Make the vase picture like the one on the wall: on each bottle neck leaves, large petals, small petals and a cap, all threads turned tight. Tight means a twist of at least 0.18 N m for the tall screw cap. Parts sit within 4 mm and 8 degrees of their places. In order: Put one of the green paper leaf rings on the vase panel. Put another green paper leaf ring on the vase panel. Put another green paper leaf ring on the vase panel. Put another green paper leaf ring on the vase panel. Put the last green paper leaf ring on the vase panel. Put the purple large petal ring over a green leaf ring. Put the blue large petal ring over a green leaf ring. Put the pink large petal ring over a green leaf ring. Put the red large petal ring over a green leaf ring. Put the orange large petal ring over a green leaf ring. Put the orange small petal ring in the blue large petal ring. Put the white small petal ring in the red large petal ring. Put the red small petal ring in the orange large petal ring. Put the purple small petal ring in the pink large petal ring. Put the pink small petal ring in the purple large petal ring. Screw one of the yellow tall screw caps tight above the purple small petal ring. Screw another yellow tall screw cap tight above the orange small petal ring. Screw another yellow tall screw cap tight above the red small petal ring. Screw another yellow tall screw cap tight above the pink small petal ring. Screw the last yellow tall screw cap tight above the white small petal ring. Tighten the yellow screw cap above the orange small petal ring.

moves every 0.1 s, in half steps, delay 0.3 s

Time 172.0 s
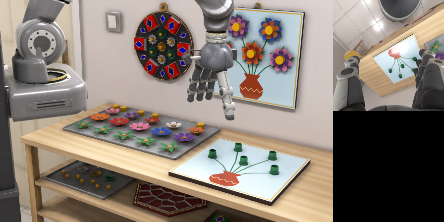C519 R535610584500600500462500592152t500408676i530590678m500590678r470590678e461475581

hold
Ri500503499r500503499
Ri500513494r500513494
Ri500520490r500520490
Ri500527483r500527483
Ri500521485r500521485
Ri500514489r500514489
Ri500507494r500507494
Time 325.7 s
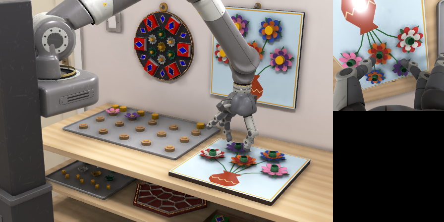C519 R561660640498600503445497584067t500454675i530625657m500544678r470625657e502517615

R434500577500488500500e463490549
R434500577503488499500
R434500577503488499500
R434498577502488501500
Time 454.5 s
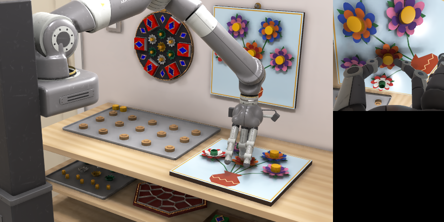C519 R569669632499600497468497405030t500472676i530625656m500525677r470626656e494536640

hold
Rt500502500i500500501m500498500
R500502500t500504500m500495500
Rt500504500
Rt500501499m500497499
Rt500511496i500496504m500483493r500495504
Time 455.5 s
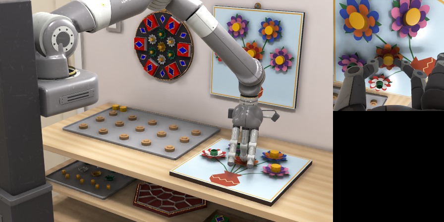C519 R569670632499600497472497404025t500474675i530623658m500522677r470622659e495536640

Ri500492506r500492505
Rt500519492i500492505m500471487r500492505
Rt500512495i500492505r500492505
Rt500513495m500473487r500492505
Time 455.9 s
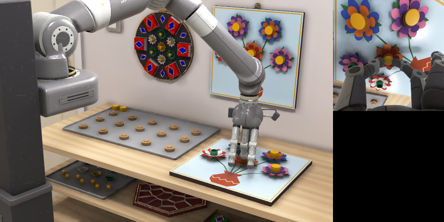C519 R569669632499600497472497404013t500480673i530613666m500517675r470613666e495536640

Ri500506496m500472487r500505497
Ri500514490r500514490
Ri500514490m500472486
Rt500514494i500513490r500513490
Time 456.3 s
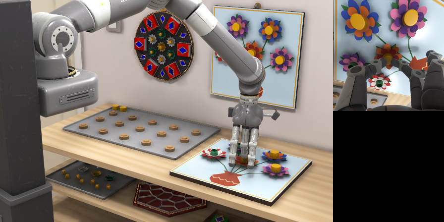C519 R569669632499600497472497404009t500484672i530605671m500516675r470604672e495536639

Ri500509492
hold
Ri500503497r500504497
R498512499i500505495
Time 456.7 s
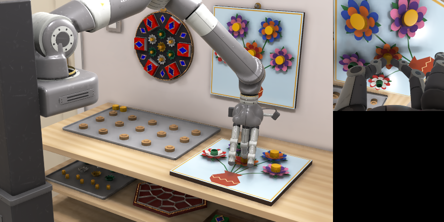C519 R569669632499600497472497404009t500483672i530623659m500515676r470621660e495536640

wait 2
R498512499499512502500
R498514499499524502500
R498514499499526502500
R498514499499526502500
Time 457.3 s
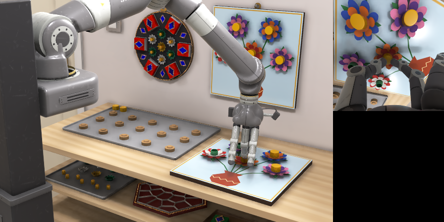C519 R569669632499600498472498404009t500483672i530624658m500515675r470626656e495535639

R498514499499528502500
R498514499500528500500
R498514499498516499500
R498514499497506501500
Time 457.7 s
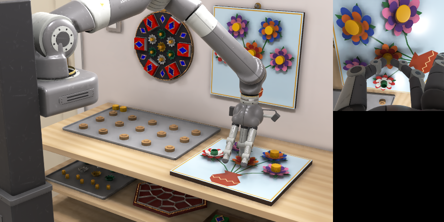C519 R569669632498600498455498411009t500483672i530624658m500515675r470626656e494537641

hold
hold
Rt500507497i500502498m500486494
Rt500501500i500501500m500499500
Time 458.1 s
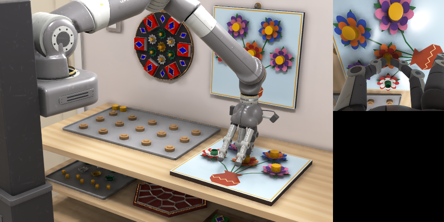C519 R569669632499600498445498417009t500483672i530624658m500515675r470626656e494538642

Rt500498500m500502500
R498514499t500497500m500503500
Rt500495501i500499501m500504501
Rt500495501i500497503m500504501
Rt500494502i500498502m500505502
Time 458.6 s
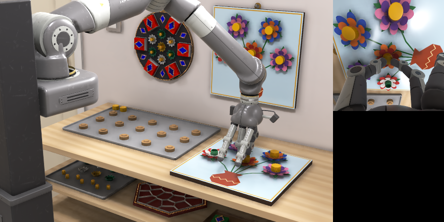C519 R569669632499600498444498417010t500483672i530623658m500516675r470626656e494538642

Rt500494502i500501500m500505501
Rt500493503m500504501
Rt500492503m500501500
R500512500t500491503m500499500
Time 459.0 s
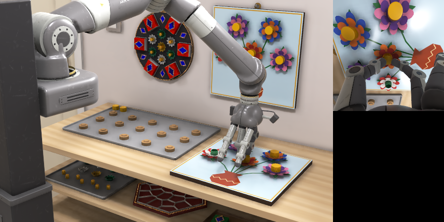C519 R569669632498600498444498417014t500482671i530622659m500519675r470626656e494538642

R501512503
R503512505t500490504
hold
Rt500488505
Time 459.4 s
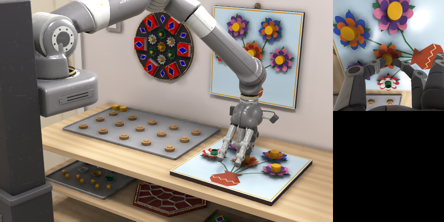C519 R569669632499600498444498417017t500481671i530622659m500521676r470626656e494538642

Rt500487505
hold
Rt500492506i500502498m500500502r500499501
Rt500494505
R501514503t500495505m500499502
Rt500496504m500501500
Rt500497504m500501500
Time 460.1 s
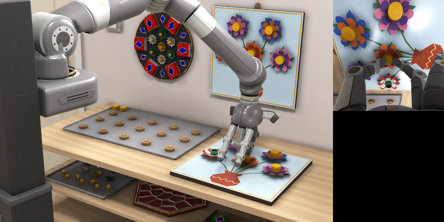C519 R569669632498600498444498417016t500481671i530622659m500521677r470626656e494538642

Rt500497504
Rt500497504
Rt500498504
Rt500499503
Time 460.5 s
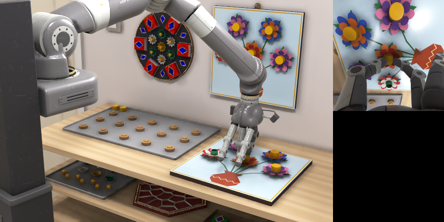C519 R569669633499600499444498417015t500484672i530622660m500523678r470625657e494538642

Rt500499503
Rt500500502
Rt500500502
Rt500501502
hold
Rt500501502
Rt500502502
hold
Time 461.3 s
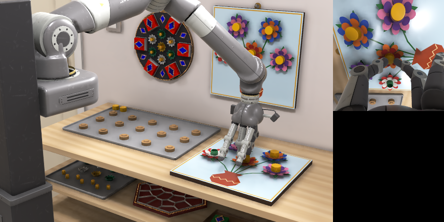C519 R570668633499600499444499417013t500488674i530622660m500524679r470625657e494538642

Rt500498501
Rt500503499i500502498m500490497r500498501
Rt500504498i500499500m500488496r500497503
Rt500505498i500499501m500488496r500495504
Rt500505498i500499500m500489497r500493506
Rt500506498i500501499m500489497r500496503
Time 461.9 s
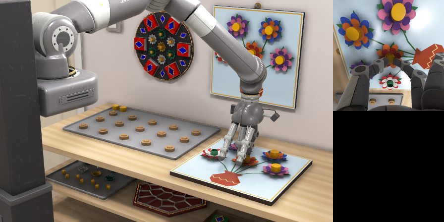C519 R570668633499600499444499417010t500489675i530621660m500522678r470623658e494538642

Rt500507498i500499500m500488496r500501499
Rt500508498i500494504m500486496r500503498
hold
Rt500509497i500494504m500484495r500502498
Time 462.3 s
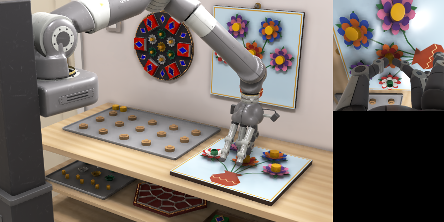C519 R570668633499600499444498417008t500489674i530618662m500520677r470614666e494538642

Rt500510496i500496503m500483494
Rt500511495i500496503m500482493r500498501
Rm500481492r500495504
Rt500512495i500497502m500480492r500493505
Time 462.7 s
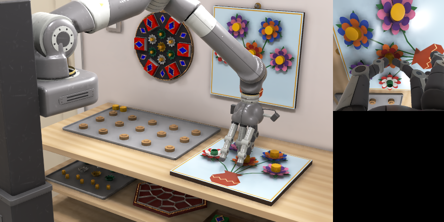C519 R570668633499600499444498417008t500489675i530612667m500520677r470616664e494538642

Rt500513494m500479491
Rt500514494i500497502m500478491r500498501
Rm500477490r500498501
R496518494t500512495i500499500m500479492r500500499
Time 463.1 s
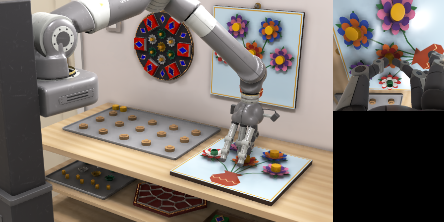C519 R570668633499600499444498417008t500489674i530608669m500520677r470611668e494538642

R496510494t500500498i500508495m500490496r500507495
R495504496t500487501i500516489m500503500r500514490
R495498496t500482501i500517487m500508501r500513490
R498494499499492502500t500481502m500510502r500509493
R500496500500476500500i500504496m500506501
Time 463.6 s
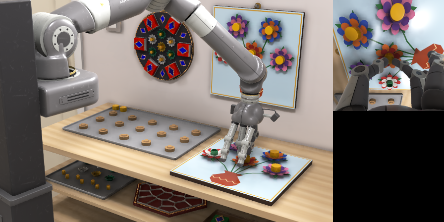C519 R570668633499600498444498417008t500487674i530611668m500519677r470613666e494538642

R500498500500466500500t500495500i500505496
R500498500500460500500t500500501
R503502499500466500500t500502500i500504497
R500508500500484500500i500501499
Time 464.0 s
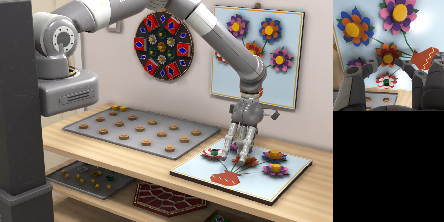C519 R569667633498600498454497411035t500469676i530621661m500527678r470625657e494536641

R500510500
R498512499
R500512500
R500510500i500502498
